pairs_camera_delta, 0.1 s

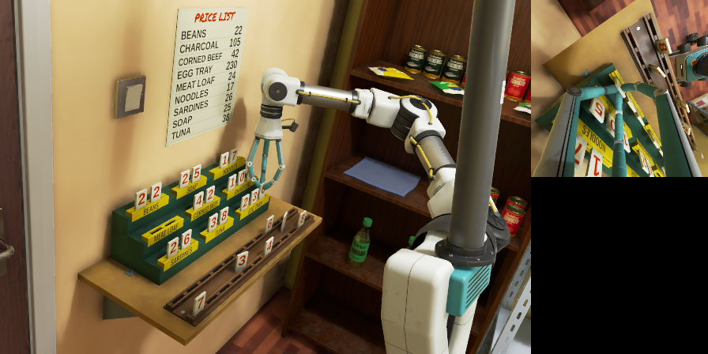R -10 23 1392, -12 93 36, 0 36 -93, 2, tips 0 -8 198, 8 4 199, -5 1 198. Base. Camera 711, 17 -89 -43

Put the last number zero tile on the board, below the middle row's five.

position x=-1 y=+3 z=+2 grip=+1 thumb thumb_x=+0 thumb_y=+10 thumb_z=-4 index index_x=-18 index_y=-9 index_z=-8 middle middle_x=+15 middle_y=-7 middle_z=-7
